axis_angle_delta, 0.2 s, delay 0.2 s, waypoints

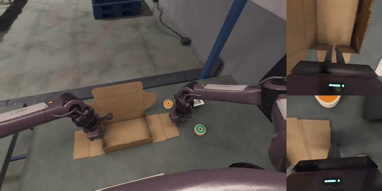R 436 -295 12, 1 -3 -100, 7 -100 3, 0. L 439 129 76, 5 -10 -99, -100 0 -5, 13. Base. Head -13 53. Camera 122 -18 765, 59 -13 -80, -22 -97 0

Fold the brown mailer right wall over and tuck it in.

right position: 0.2 0.7 -0.2; rotation: -0.21 0.93 0.31 0.1
left position: 0.0 0.1 -1.5; rotation: 0.08 -0.61 0.78 0.4; gripper: 1.6
base: 0.0 0.0 0.0
